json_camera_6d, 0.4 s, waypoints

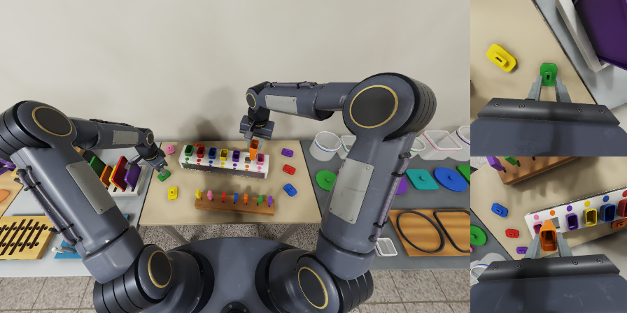R 75 -45 713, 0 59 81, -95 -25 18, 31. L -330 64 820, 0 59 81, -76 -52 38, 26. Base. Camera 748, 0 -58 -81
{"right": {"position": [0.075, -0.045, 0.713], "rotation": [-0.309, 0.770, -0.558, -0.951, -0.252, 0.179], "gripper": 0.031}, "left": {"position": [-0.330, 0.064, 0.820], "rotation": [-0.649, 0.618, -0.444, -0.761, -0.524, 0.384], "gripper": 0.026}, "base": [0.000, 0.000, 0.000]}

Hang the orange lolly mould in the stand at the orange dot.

{"right": {"position": [0.057, -0.045, 0.747], "rotation": [-0.146, 0.804, -0.577, -0.989, -0.118, 0.085], "gripper": 0.022}, "left": {"position": [-0.330, 0.066, 0.823], "rotation": [-0.647, 0.618, -0.447, -0.763, -0.523, 0.381], "gripper": 0.026}, "base": [0.000, 0.000, 0.000]}
